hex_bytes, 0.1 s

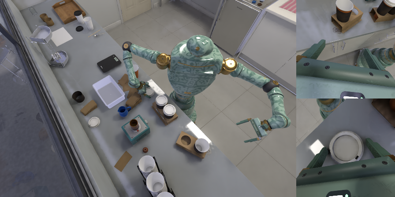R -53 1184 741, 57 82 6, 11 0 -99, 110. L 571 1010 296, -76 64 -10, -13 0 99, 110. Base. Camera 1199, -4 87 49, 100 5 0

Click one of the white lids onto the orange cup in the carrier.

7FF8018008108158052F4800800800800800800000800800800
